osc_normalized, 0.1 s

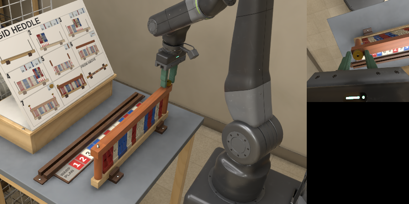R 406 -191 172, 0 0 -100, 17 99 0, 36. Base. Camera -11 744 801, 36 -73 -58, -86 -50 9

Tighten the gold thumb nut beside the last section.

[0.000, 0.000, 0.000, -0.002, -0.006, 0.307, 0.35, 0.000, 0.000, 0.000]
